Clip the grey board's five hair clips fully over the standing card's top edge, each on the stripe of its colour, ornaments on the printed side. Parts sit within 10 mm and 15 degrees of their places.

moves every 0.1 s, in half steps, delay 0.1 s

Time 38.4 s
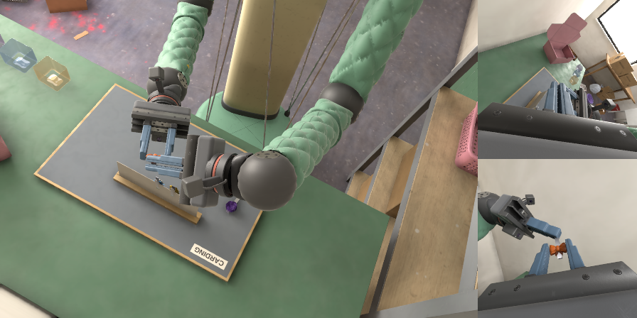C561 R487655329498470405400495503032e501712501 L486650324417547530505452588003e598686396

hold
hold
hold
R502496504498500501513
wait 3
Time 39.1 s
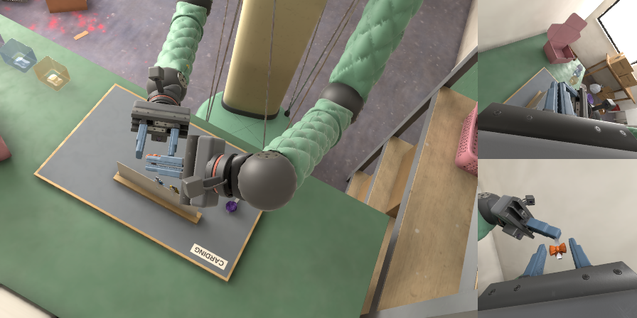C561 R487655329498470405400495503045e500712501 L486650324417547530505452588003e598686396

R504500509 L501500502498502501500
R503504521 L497504497495504503500
R494506534503498501500 L485520507488510503500
R478508543508492503500 L472544531479516503500
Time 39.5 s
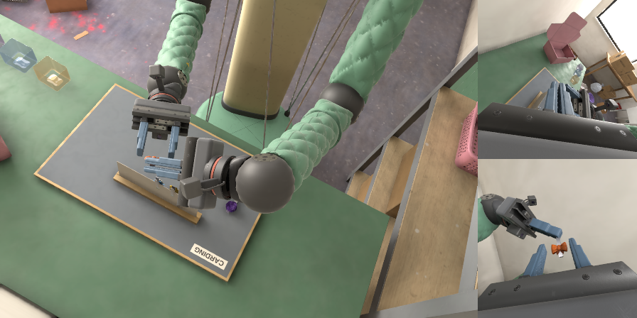C561 R487656332499470405400495503045e499711503 L485652323417547531507455589003e598686395

R464506541514486507500 L464562550473522504500
R450502530519482509500 L461570558471524505500
R444498517521480508500 L459572559469524505500
R443498511522478510500 L461574558469526505500
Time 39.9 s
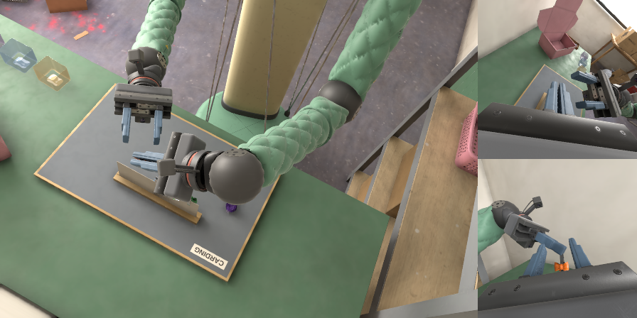C561 R478657339509481402401491492045e483708512 L477665333421551534523473593003e598688399

R445496510522478510500e326436506 L463572557469526505500
R450494510521480508500e334428504 L466570555471524505500
R461494511517484508500e364430501 L473562546475520503500
R474496510511488506500e400444498 L485548529481514502500
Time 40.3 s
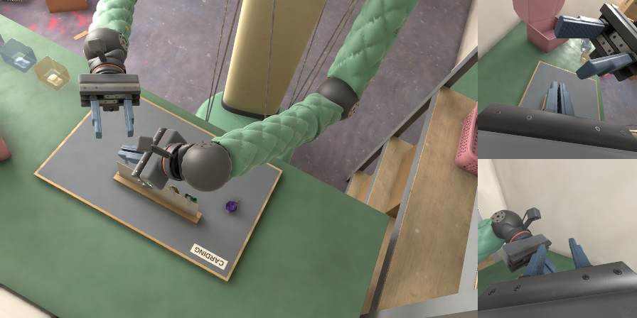C561 R467657341525497403404488476045e450696515 L468681345425555536540494592003e599691403

R487496506506494504500e438464496 L497528512490508502500
R496496502 L503514505496504502500
hold
L503496501
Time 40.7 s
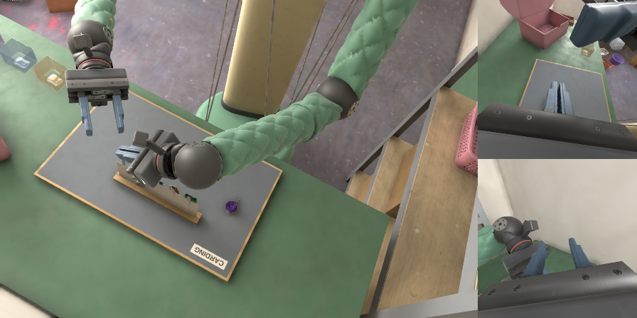C561 R464657342529501404405487472045e437688516 L467687347427557537545500589003e600693405

hold
hold
L501510502
L503524503
L503534503
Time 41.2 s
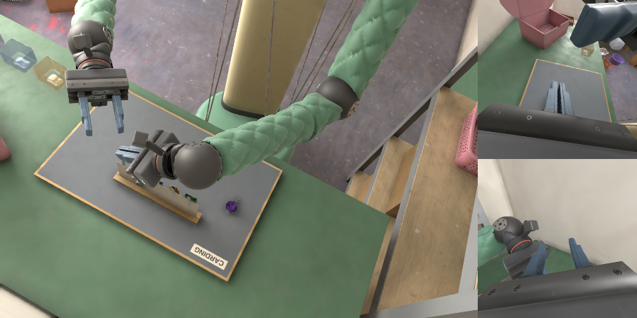C561 R464657342528501404405487472045e437688516 L467687347427557537545500589003e600693405

L503536503
L501530502
L501520502500500500515
L501506502
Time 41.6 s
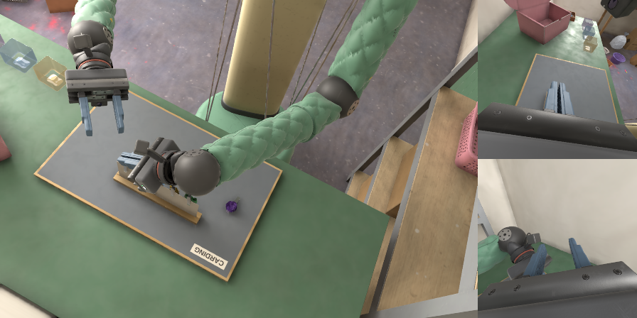C561 R464657341528501404405487472045e437688516 L467695347427557537545500589003e600694407

L503500501
hold
L503494501
L503478501e498490486
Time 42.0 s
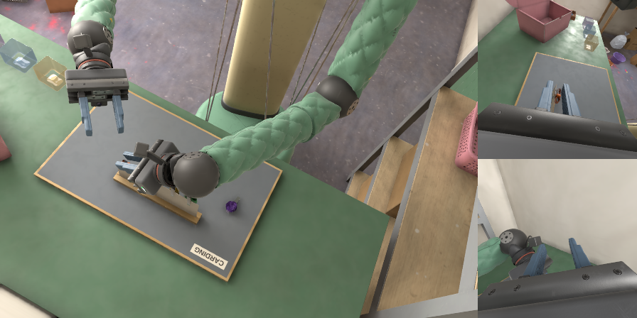C561 R464657342528501404405487472045e437688516 L467696347427557537545500589018e600694407

L505460502499498498500
L521444497499492494500
L537440494499486487500
L557458489500480480500
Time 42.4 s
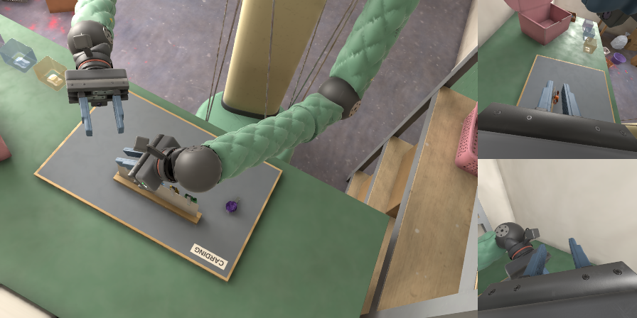C561 R464657341528501404405487472045e437688516 L468690347427559535543499590018e602693405

L568482486500476476528
L575502485499474474500
L575508485499474474500
L577514484500472471500
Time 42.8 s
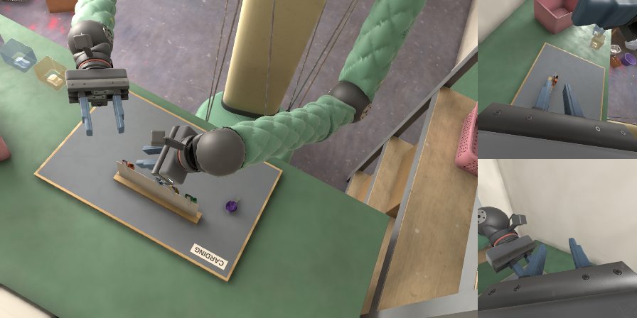C561 R464657342528501404405487472045e437688516 L481685344432570523527494596035e610694404

L576516483500472471500
L575518485499474474500
L577522486499474474500e540498492
L576522487499474474500e538498491
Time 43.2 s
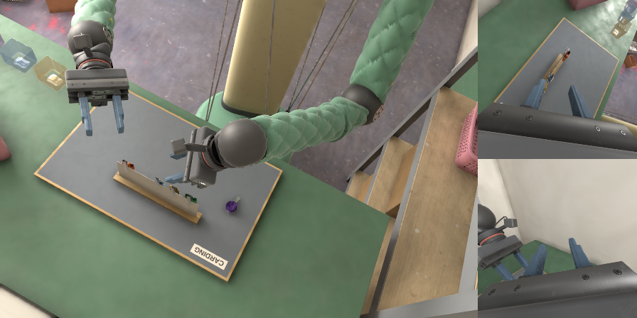C561 R464657342528501404405487472045e437688516 L496689340444582510506491599046e619695404

L575524485498474472500e532498492
L577528486500472471500e531500495
L576530487501474473500e530498497
L576536487499474474500e530498499
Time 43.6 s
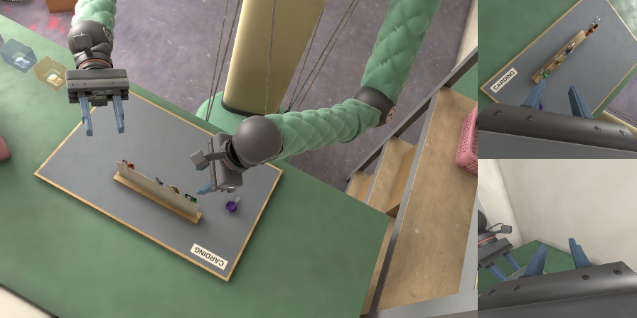C561 R464657342528501404405487472045e437688516 L512695337460592500485493599046e627696403

L578542488498474472500e531500501
L572552489499476474500e529502504
L560558492500480480500e524504509
L535554495499488489500
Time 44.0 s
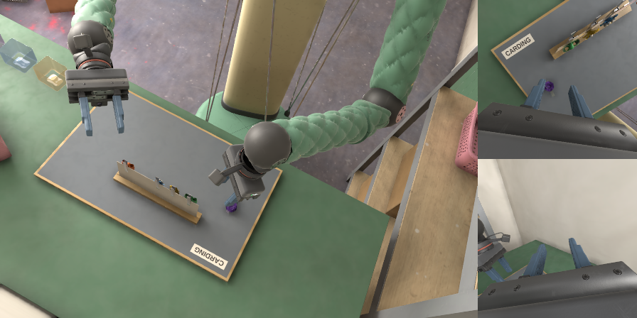C561 R464657342528501404405487472045e437688516 L527704334479598494466498594046e635696405

L515542500499494494500
L503522503
hold
L503498501
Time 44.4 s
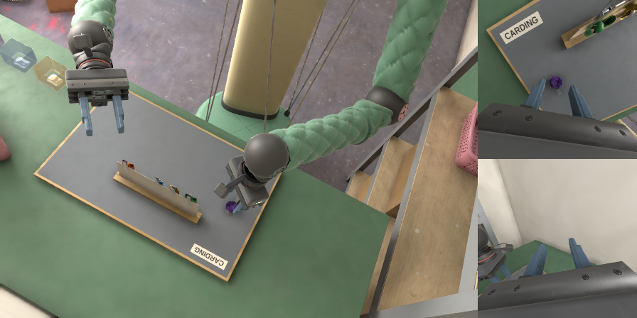C561 R464657341528501404405487472045e437688516 L531713333485599493460500592046e637697407

hold
hold
hold
L503508501
L503520501e484510518
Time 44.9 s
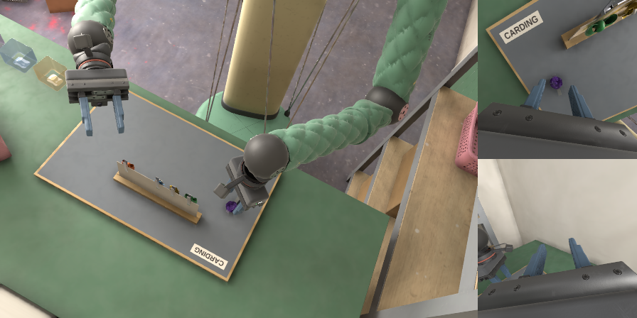C561 R464657341528501404405487472045e437688516 L531713333485599493461500592046e637697407

L503532501e473518532
L501532502501502502500e478514528
L503526501e491506513
L504518500e499500503
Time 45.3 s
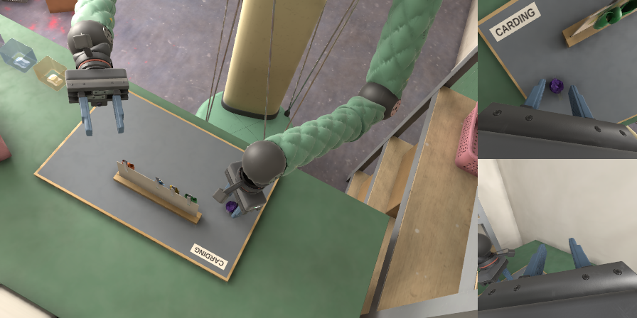C561 R464657342528501404405487472045e437688516 L531720333484598494461500592046e634700413

L503508503
hold
hold
L501496502500500500476
hold
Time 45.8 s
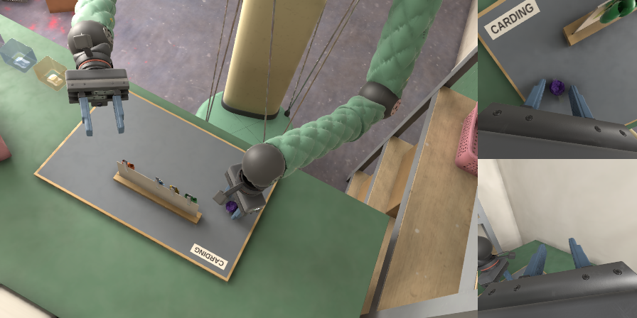C561 R464657341528501404405487472045e437688516 L532722333484598494461500592046e635701414

L503498501
hold
R503496501500500500473 L503494501
R504498498503498501500 L503480501
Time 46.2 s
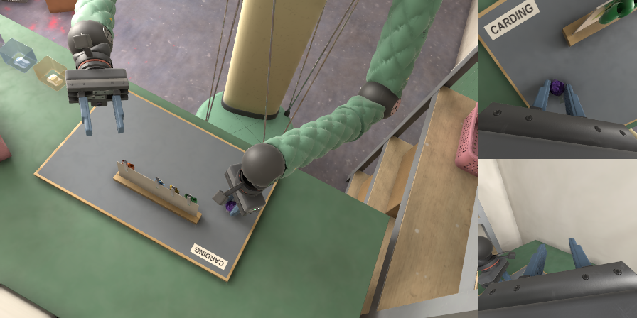C561 R464657342528501404405487472045e437688516 L531722333484598494461500592028e635700414

R506500495505494502500 L501460502498500501493
R508502490508490503500 L496438500496508495504
R511504486511486506500 L492428497492516488500e486474445
R514506483512484508500 L486438493492524482500e487466433
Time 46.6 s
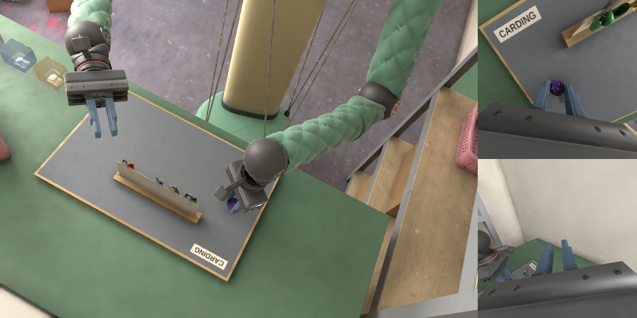C561 R465658340532504405406487468018e432685514 L531715333485599493463501593028e634700412

R515504480514482507500 L486458493491528480500e488466435
R514506478517480508500 L484470494489530481500e486468442
R514506478517480508500 L484474494489530481500e488468446
R517504479517480508500 L482476495489530481500e486464447
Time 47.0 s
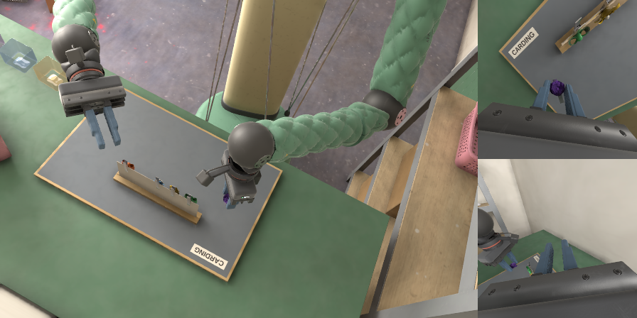C561 R467660335543516411412487455018e418676505 L528706331496599487482512598028e632693399

R516506482515480508500 L484478494489530481500
R516504482515480508500 L483478492489530481500
R513506481517480508500 L481478493489530481500
R513504481517480508500 L480478494489530481500
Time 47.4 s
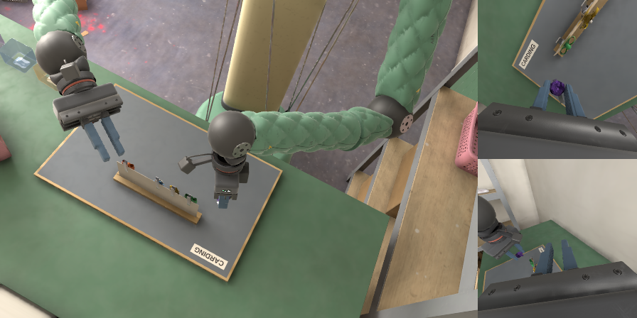C561 R469662331554528420420488442018e408666495 L524702329507597479506521598028e631686389

R513504481517480508500 L481480493489530481500
R515504480517480508500 L481480493487530482500e484460452
R513506481515480508500 L481480493487530482500
R513506481515480508500 L483480492488530479500
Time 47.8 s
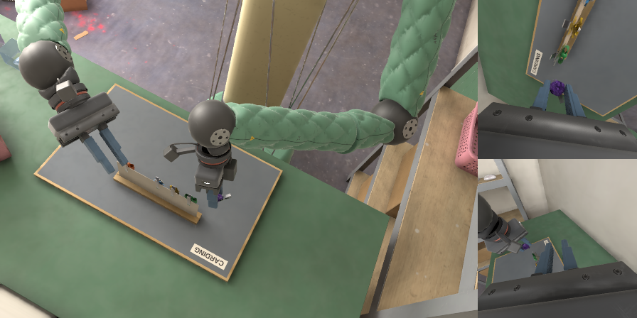C561 R471664326563540433430492429018e404661483 L519698328515594468530526592028e628679380

R513504481515480508500 L481482493488530479500
R513504481517480508500 L479482492489530481500
R513504481517480508500 L479482492489530481500
R512506483517482508500 L481484491489530481500e482458462
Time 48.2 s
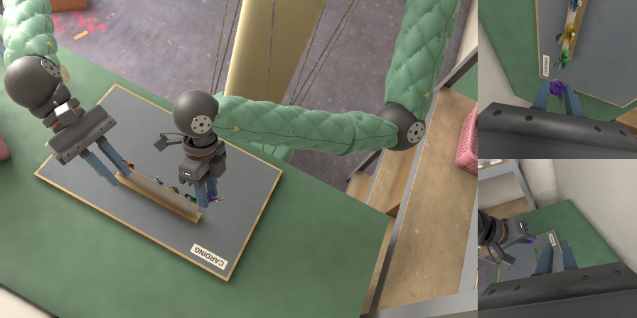C561 R474666321569550448441497419018e403659470 L515695326520588456554528580028e626672372

R512504483515480508500 L481484493489530481500
R511504482515480508500 L480482494488530479500
R511504482515482508500 L480484494489530481500
R510504484514484507500 L477484493489530481500
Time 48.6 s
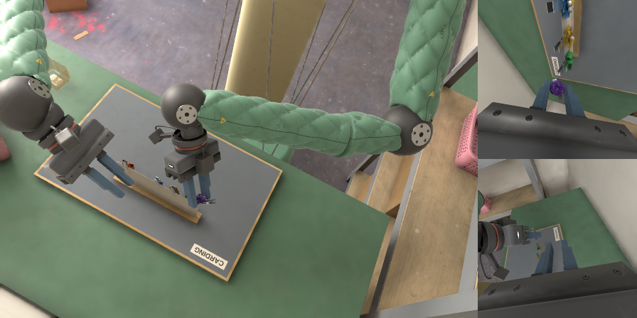C561 R476668317572559464453504412018e404657458 L510692324522580445573524564028e623664365

R509502487511486506500 L477484493489530481500e481458469
R506500493509490505500 L477482493487530482500
R505498496506492504500 L477482493486532480500
L475484494488532479500
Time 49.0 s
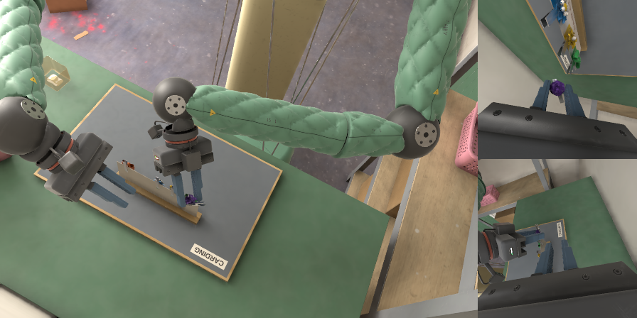C561 R477669314573564477462510408018e406655448 L505690322519572434588517544028e621655359

L475484494488530479500
L477484493489530481500e480458476
L478488495489530481500e483458477
L477488493489530481500e484460479
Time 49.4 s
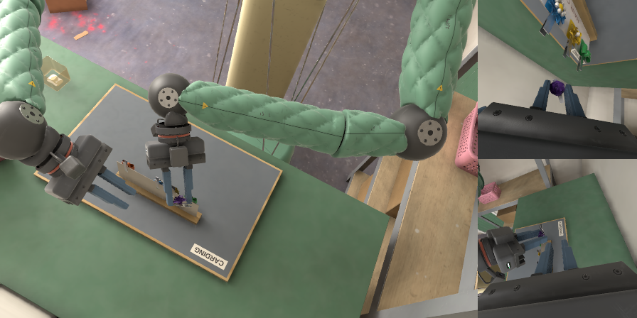C561 R477669314573565479464511407018e407654446 L499687320514563424597506523028e618647354

L477490493489530481500e483466482
L475488494489530481500e483464482
L476490496488530479500e483464483
L476488496488530479500e482462484
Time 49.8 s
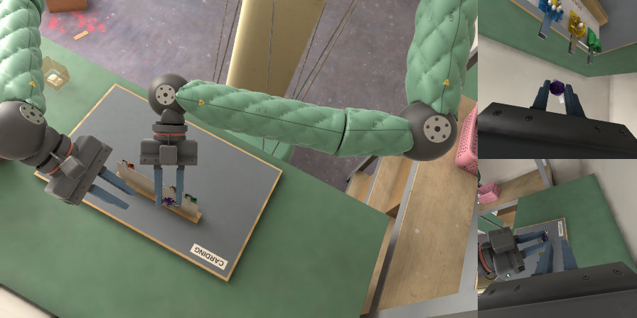C561 R477669313573565479464511408018e407655446 L495686318506556418600495504028e616639350

L474492497489532481500e484464485
L474492497489530481500e484464485
L474492497489530481500
L474492497489530481500
